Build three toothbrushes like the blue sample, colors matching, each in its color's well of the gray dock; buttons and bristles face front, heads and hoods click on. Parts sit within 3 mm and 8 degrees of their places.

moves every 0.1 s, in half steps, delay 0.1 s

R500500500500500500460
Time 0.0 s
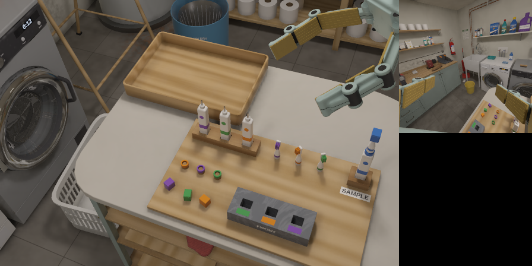C552 R528630376412535467475525594176e670509372

R496506507501500498460
R489514516499502496460
R479524527498502491460
R472534538498502485460
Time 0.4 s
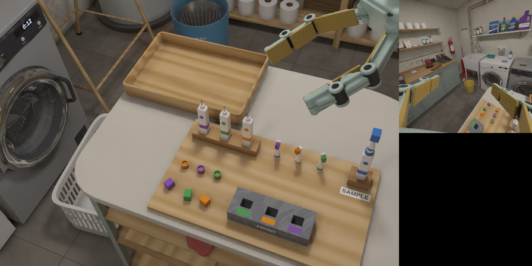C552 R526633379413538468477526594143e667510374

R464546552498504479460
R457556560499508475460
R455558566504510472460
R455558566507512471460
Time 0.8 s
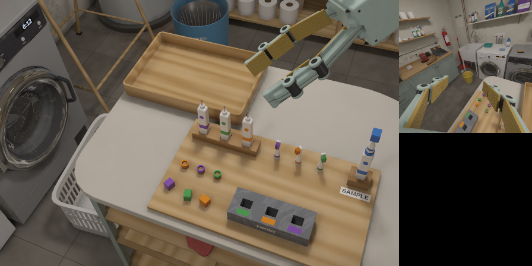C552 R517645391420553470485531594096e656514380

R455558568509516471460
R453558567512520472460
R453556565516524475469
R454558563519526479500
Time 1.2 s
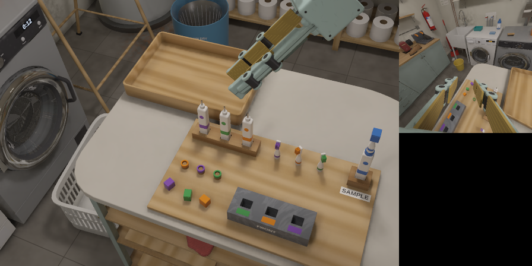C552 R506658406431570483502526597038e645520384

R454558562520526483500
R457558560520526487500
R461554553519524491500
R466548544516522496500
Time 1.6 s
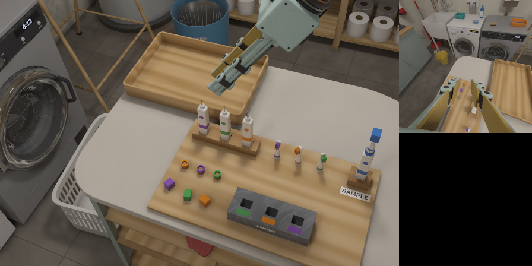C552 R497671419438578503521513597036e632526385

R472546538513518498500
R471554539513518498500
R467566542513518500500
R470576539513516500500
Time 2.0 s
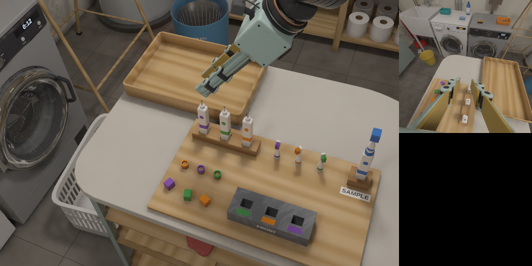C552 R490684429441579517533505594036e620534386

R476574530510514501500
R484560518506510502500
R491548510504506501500
R497534503
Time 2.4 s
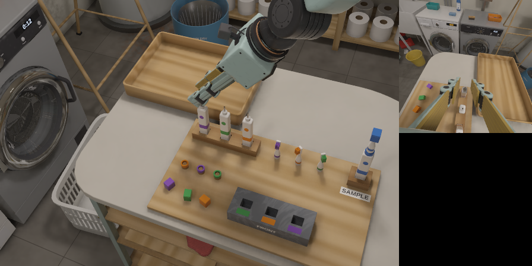C552 R486697434443578524540501592036e609543388

R501522498
R502510499
R502502501
hold
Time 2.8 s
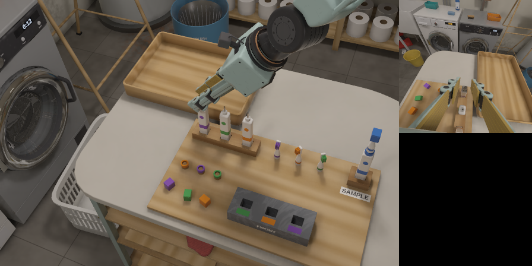C552 R486700434442578525540500592036e607544389

hold
hold
R500508500
R501518498
R500526500
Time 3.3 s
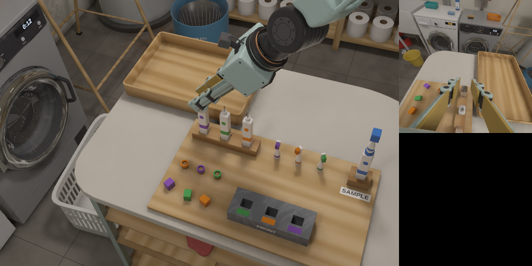C552 R487702434442578525540500592036e606545389

R500528500
R500524500
R501516498
R502508499
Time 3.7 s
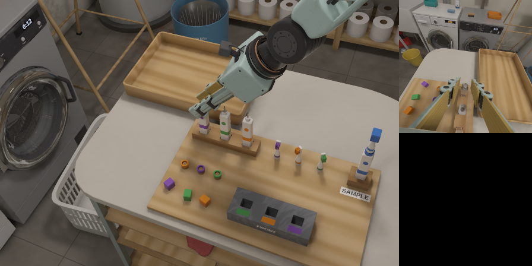C552 R486707434442578525540500592036e603548390

hold
hold
R500498500500500500475
hold
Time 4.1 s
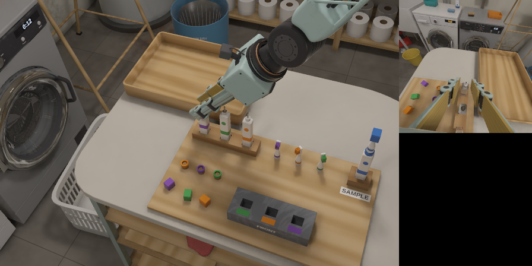C552 R487708434442578525540500592036e603548390

hold
hold
hold
hold
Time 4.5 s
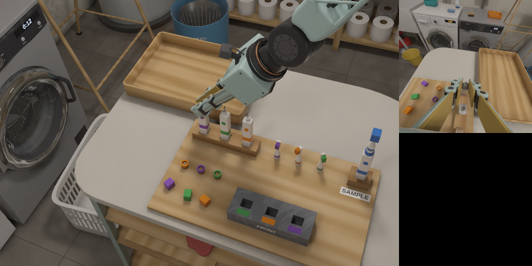C552 R487708434442578525540500592019e603548390

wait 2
R500486500
R500472500
R502456501502500501500
R500446500501502502500
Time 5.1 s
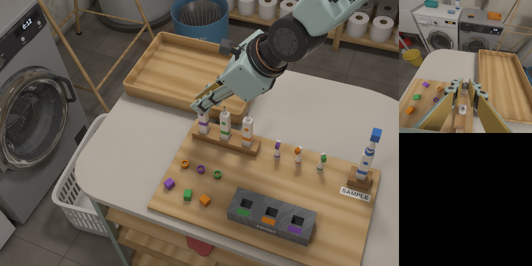C552 R487702434442577525540500592019e606545389

R504428493502502507500
R513414483503504511500
R524412468501504511500
R535422452502504509500
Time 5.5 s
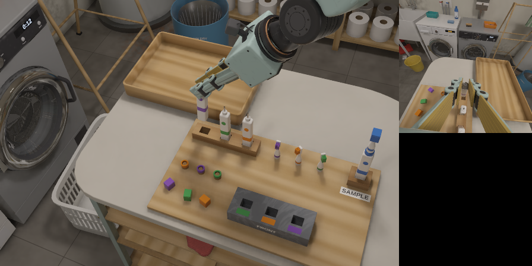C552 R489684430437573528542502591019e618535383

R546442438500504506500
R553460426499502504500
R560482420498502501500
R560496418
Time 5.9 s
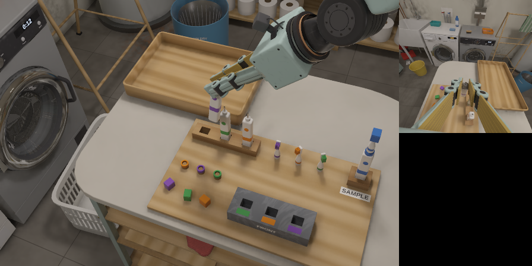C552 R501674414435570529544504590019e630525372

R560508418497500497500
R562518418495500494500
R561522416
R561526416497500495500
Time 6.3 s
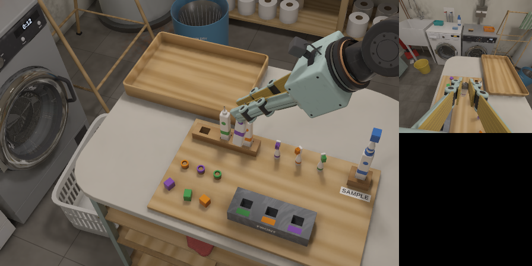C552 R514677396435570529545505589019e637521363

R560530418498498493500
R560532420498496491500
R558536419498496491500
R557540421497496491500
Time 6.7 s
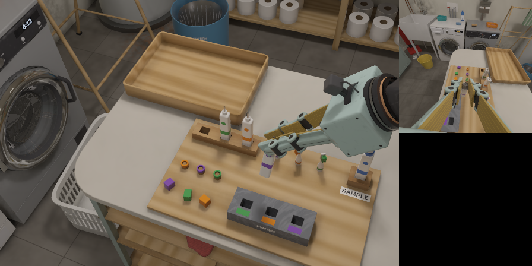C552 R527683378437573528544503590019e639519354

R550544429499494489500
R542546442499494489500
R530548457499496489500
R521546473498496491500
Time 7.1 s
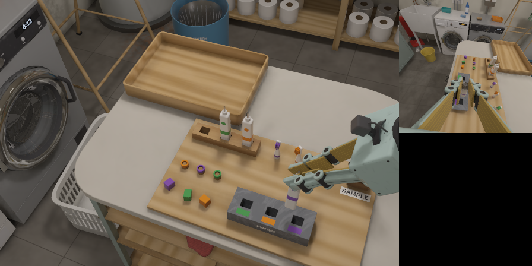C552 R537692365441576527541500591019e636521347

R510538486498498493500
R504524495
R500512500
R500504500
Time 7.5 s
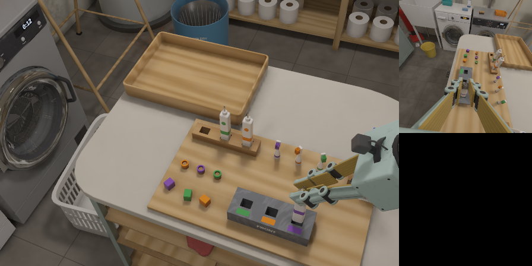C552 R538698364443578526540500592019e632523346

hold
hold
hold
R500502500
R500506500
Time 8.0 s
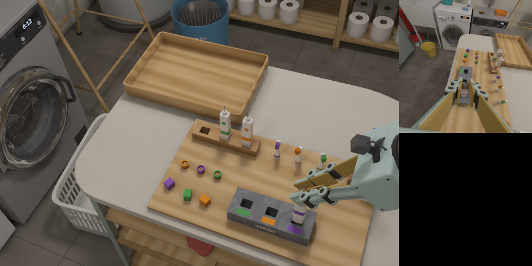C552 R538698363443578525540500592019e631523346

R500510500
R500510500500498500500
R500510500
R500510500
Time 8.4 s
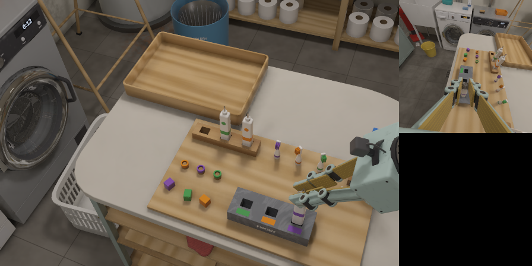C552 R538700364442578525540500592019e629525346

R500512500
R500512500
R500512500
R500510500
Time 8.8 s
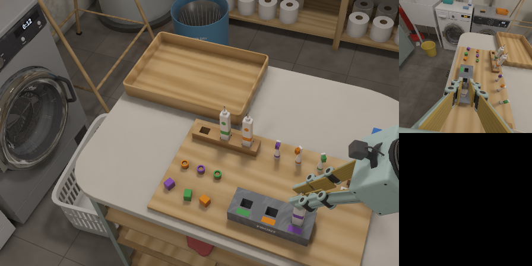C552 R538703364442578525539500592019e626526346

R500510500
R501510498
R501510498
R500508500
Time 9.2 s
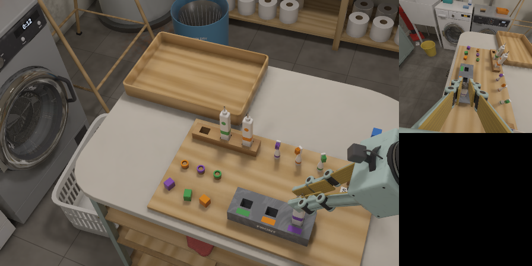C552 R538705364443578525540499592019e624528346

R500504500
R500500500500500500500
hold
hold
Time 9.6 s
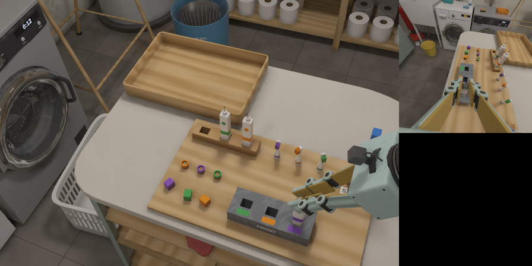C552 R538706363443578525540499592019e624528346

hold
hold
hold
R500500500500500500513
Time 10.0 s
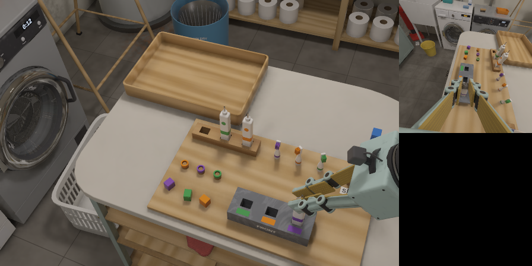C552 R538706364443578525540499592019e624528346

hold
hold
hold
hold
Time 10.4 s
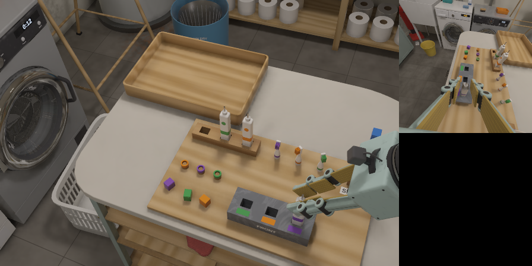C552 R538706363443578525540499592032e624528346

hold
hold
hold
R500484500
R499466502500500500504
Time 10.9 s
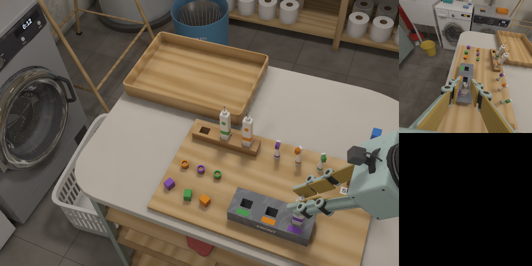C552 R538705364443578525540499592032e625527346

R495446511
R484436525
R471438548
R460450570
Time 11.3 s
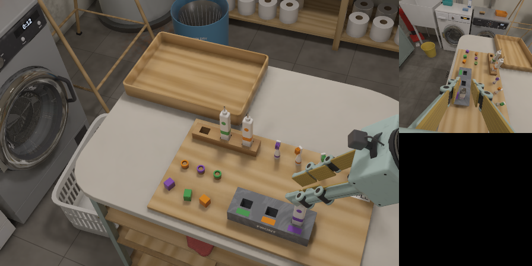C552 R536693367443578525539499592036e636521350

R450466585
R447480593
R445492594
R445498594
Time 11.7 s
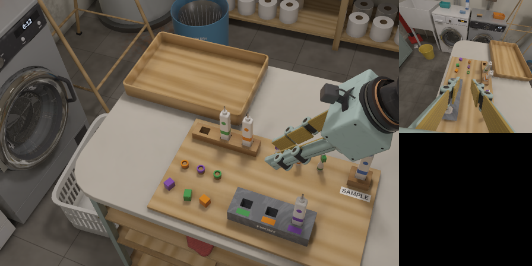C552 R525687386443579524539500592036e635521362

R445502592
R445508592
R445514592
R448518591
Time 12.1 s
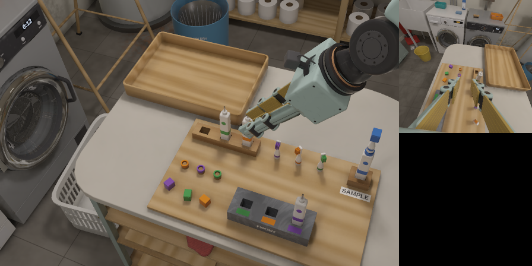C552 R513688407443579524539500592036e627527373

R450524583
R455532572
R467540553
R478542533
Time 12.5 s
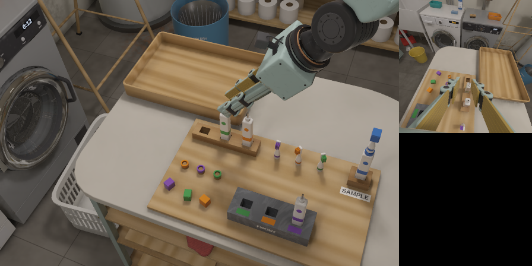C552 R502694424443579524539500592036e618535383

R489534516
R497526503
R501514498
hold
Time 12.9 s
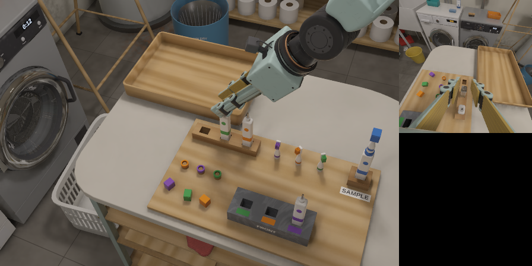C552 R500700428443578525539500592036e614538386

R501502498
hold
hold
R500510500
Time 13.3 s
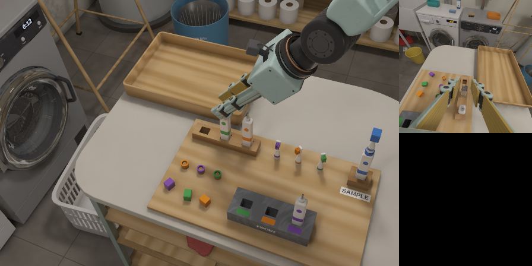C552 R500701428442578525540499592036e613538385

R500520500
R498528499
R500526500499500502500
R500520500
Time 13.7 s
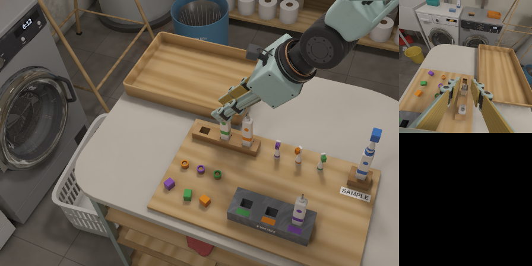C552 R500705428442578525540500592036e610541387

R499512502
R500506500
hold
R501500498500500500475
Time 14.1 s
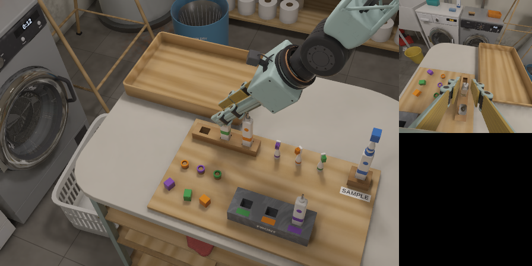C552 R500708428442577525540500592036e609542387

hold
R500502500
hold
hold
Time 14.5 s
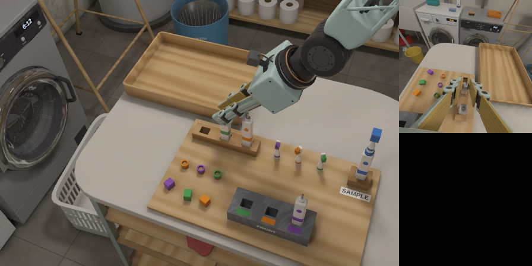C552 R500708428442577525540500592019e609542387

hold
hold
hold
R500486500
R500468500
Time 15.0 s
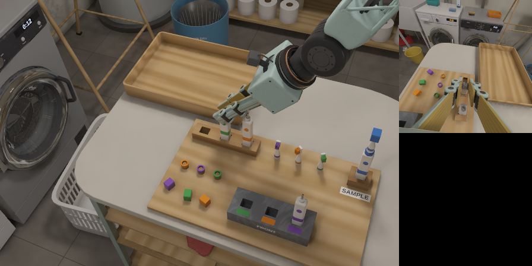C552 R500707428442577525540500592019e610542387

R501450496
R501442490
R505444468
R510448447
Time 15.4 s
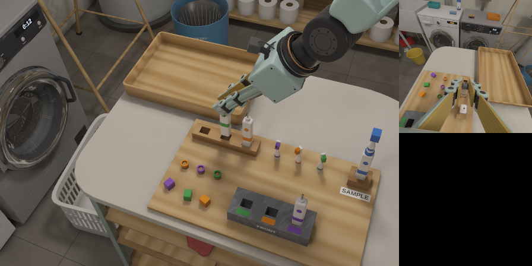C552 R501695424442577525539500592019e617535383

R514460425
R517472409
R517482401499500498500
R520490399
